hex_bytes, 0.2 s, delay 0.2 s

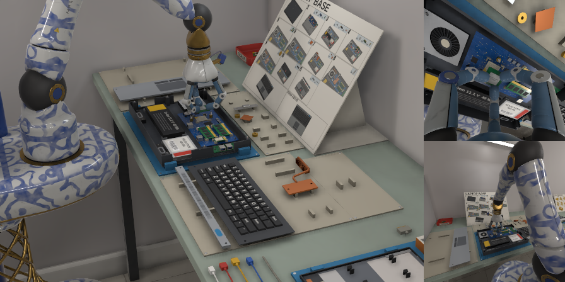R -52 795 1712, 1 100 0, 35 -1 -94, 21, tips 0 -18 133, 16 9 133, -16 9 132. Base. Camera 832, -1 46 89, 100 3 0

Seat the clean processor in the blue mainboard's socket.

7FB7FC808800800800F48800800800800800800800800800800800800
